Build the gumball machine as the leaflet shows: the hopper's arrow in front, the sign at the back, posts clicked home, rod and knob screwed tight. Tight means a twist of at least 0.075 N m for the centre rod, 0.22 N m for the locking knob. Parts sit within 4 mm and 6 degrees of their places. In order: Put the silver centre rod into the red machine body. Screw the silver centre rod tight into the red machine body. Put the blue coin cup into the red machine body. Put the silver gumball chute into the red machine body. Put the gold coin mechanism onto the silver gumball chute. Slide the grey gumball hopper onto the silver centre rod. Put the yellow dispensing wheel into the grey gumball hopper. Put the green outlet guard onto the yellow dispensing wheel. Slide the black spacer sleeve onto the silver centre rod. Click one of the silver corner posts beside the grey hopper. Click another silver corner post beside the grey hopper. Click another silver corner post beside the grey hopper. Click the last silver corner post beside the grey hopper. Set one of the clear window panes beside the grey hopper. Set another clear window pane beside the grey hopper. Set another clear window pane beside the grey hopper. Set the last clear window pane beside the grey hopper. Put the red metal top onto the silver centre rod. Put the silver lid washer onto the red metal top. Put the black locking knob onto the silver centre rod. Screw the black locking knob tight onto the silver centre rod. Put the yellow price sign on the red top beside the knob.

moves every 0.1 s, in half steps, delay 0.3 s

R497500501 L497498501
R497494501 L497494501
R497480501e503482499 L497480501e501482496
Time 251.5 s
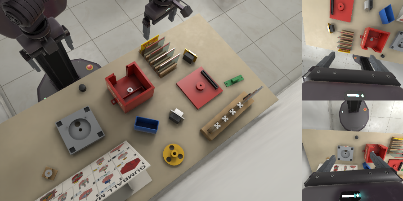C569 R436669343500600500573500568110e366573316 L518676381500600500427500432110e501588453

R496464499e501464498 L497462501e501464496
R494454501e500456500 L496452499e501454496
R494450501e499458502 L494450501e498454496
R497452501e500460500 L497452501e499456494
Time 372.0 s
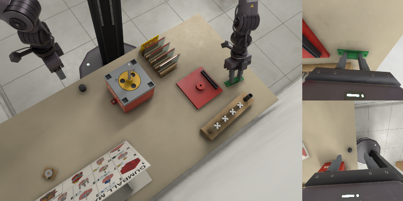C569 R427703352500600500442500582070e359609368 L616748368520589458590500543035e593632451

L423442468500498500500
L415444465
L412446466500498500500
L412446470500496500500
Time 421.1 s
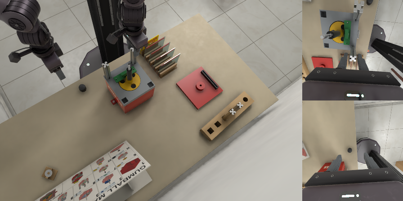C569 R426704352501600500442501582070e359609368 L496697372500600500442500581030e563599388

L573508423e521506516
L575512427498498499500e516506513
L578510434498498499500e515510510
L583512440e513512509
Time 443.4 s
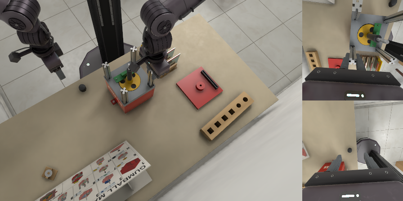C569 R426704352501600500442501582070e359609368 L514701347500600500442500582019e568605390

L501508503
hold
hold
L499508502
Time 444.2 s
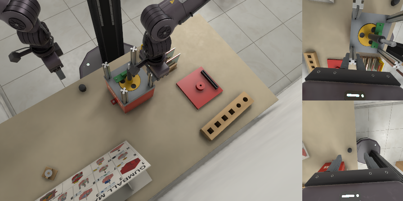C569 R426703352501600500442501582070e359609368 L514704347500600500442500582019e568606389

hold
hold
L499518504
L499508504
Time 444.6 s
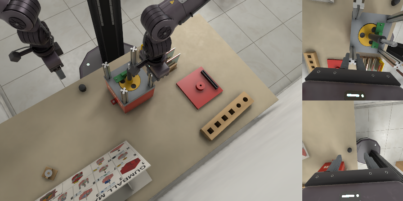C569 R426704352501600500442501582070e359609368 L514704347500600500442500582019e568606389

L499500504
L498494503
L498492503
hold
hold
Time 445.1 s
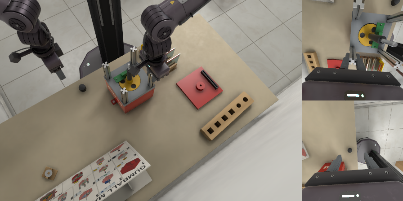C569 R426704351500600500442500582070e359609368 L514704347500600500442500582019e568606389

hold
L501500503
L501502503501500503511
L501502503
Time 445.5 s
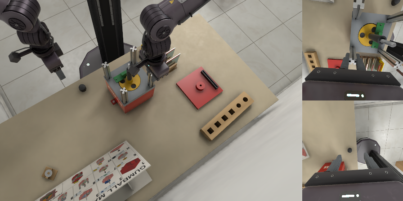C569 R426703352501600500442501582070e359609368 L514704347501600500442501582019e568606389

hold
hold
hold
L501500503
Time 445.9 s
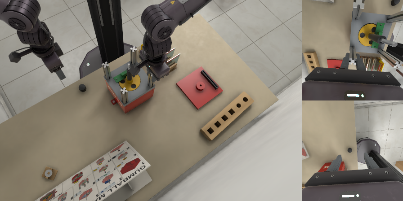C569 R426703352500600500442501582070e359609368 L514704347500600500442500582029e568607389

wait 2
L501486503e493486500
L501470503e495480504
L501456503
L501446503
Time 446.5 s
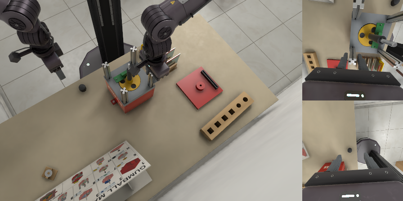C569 R426704352501600500442501582070e359609368 L514704347500600500442500582030e568605390

L499432502e492458516
L501426503e487448520
L501450503e489466512
L501482503
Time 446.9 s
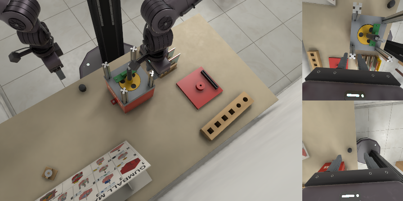C569 R426704352500600500442501582070e359609368 L514693347500600500442500582030e568599393

hold
hold
hold
hold
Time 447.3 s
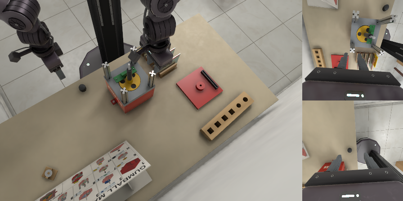C569 R426703352501600500442501582070e359609368 L514685347500600500442500582030e567594395

hold
hold
B500498503
B500492514
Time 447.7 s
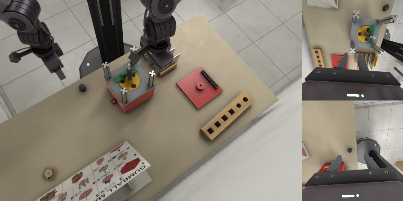C569 R426704352500600500442500582070e359609368 L514685347500600500442500582030e567594395

L499498502 B499484528
B499476542
B499470553
B500465562
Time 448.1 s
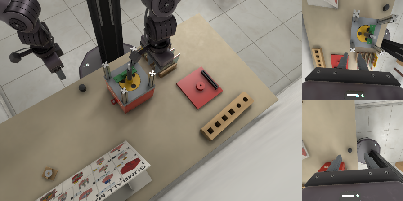C569 R427703350500600500440500580070e359609363 L515685348499600500440500580030e566594399

B500462568
B500460570
B500461569
B500463565
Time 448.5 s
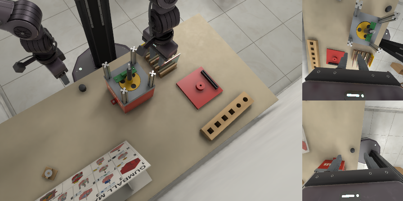C569 R430703343501600500427501569070e362609343 L517685357500600500427500568030e559594417

B500467559
B500473549
B500480537
B500487523
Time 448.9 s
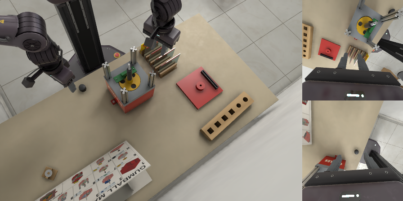C569 R436704335501600500414501552070e369609321 L518685366500600500414500552030e547594433

B500495510
hold
hold
hold
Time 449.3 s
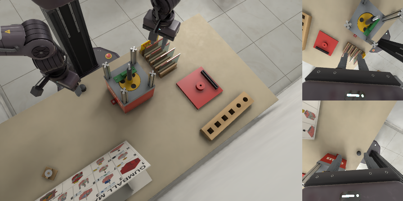C569 R440704332501600500410500543070e374609313 L519685371500600500410500543030e542594440

hold
hold
R494504487500500500474 L508510506500504500493
R488512471 L520522513500508500500
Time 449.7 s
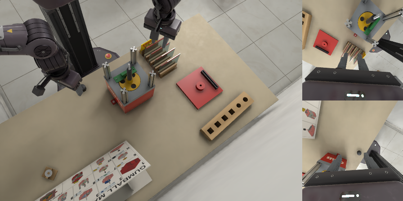C569 R440703333501600500410501543070e373609314 L519685372500600500410500543030e542594439

R481520449500498500500 L531532518500516500500
R474526430 L536538522500524500500
R469530420500496500500 L538542523500528500500
R469532417 L536544522500530500500
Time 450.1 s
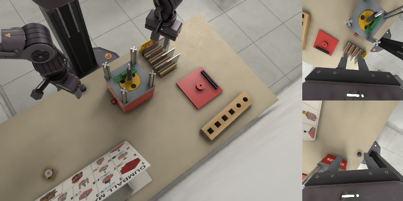C569 R439706327501600500410500543070e370611314 L522688373500600500412500547023e543596441

R470534415497496501500 L533546519498532499500
R471532413497494501500 L529550517498532499500
R470532415498494499500 L523558516501530498500e512536496
R468532414500494500500e503524495 L515562510500526500500e511538488
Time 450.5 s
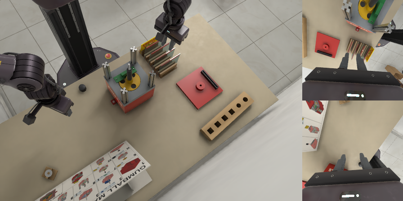C569 R432713309500600501409500540044e364616315 L530698377500600500424500565023e546601445

R470532415500494500500e510528492 L507552507500514500500e509536489
R470534415497496501500 L502538504e511540495
R470532415497496501500e527518489 L501520503
R471532418498496499500e532526488
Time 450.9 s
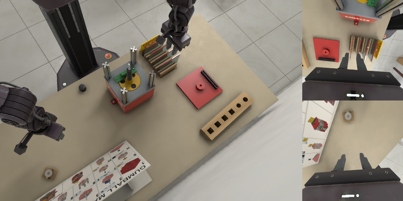C569 R426720289500600501407500536044e363621314 L535711380500600500440500580023e549608444

R472538423500496500500
R475540433
R486538460497498501500
R496532485
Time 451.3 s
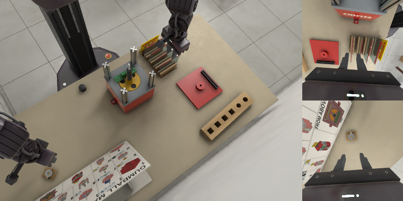C569 R419729270500600501406500533044e370625312 L535715380500600500440500580023e549612445

R498516499
R499502504
hold
hold
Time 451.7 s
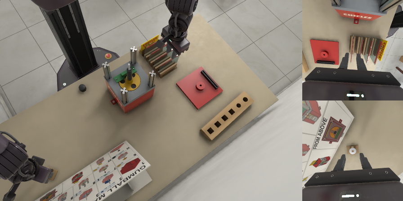C569 R417737262500600500405500531044e374629311 L535715379500600500440500580023e549612445

hold
hold
hold
R501496506
hold
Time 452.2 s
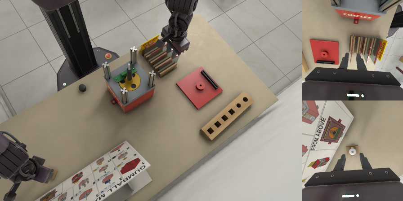C569 R417737262500600500405500532044e374629311 L535715380500600500440500580023e549612445

hold
hold
L501516503
L499534504
L499550504500502500500
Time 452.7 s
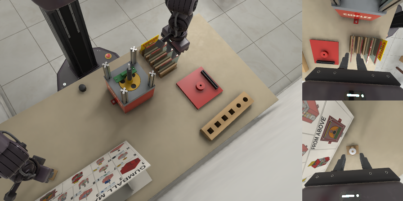C569 R417737262500600500405500532044e374629311 L535715380500600500440500580023e549612445

L501558503
L501550503
L501532503
L499514502
